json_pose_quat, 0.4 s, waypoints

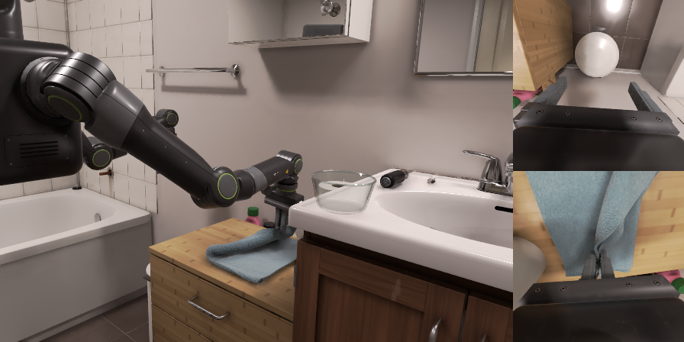R 653 -294 65, 2 10 -99, 0 100 10, 7. L 641 235 156, 0 0 -100, 0 100 0, 110. Camera -243 -932 479, 75 62 -21, 64 -77 3
{"right": {"position": [0.653, -0.294, 0.065], "rotation": [0.010, -0.001, 0.999, 0.049], "gripper": 0.007}, "left": {"position": [0.641, 0.235, 0.156], "rotation": [0.001, 0.000, -1.000, -0.001], "gripper": 0.110}}

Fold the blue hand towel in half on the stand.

{"right": {"position": [0.657, -0.335, 0.053], "rotation": [0.039, -0.001, 0.995, -0.094]}}
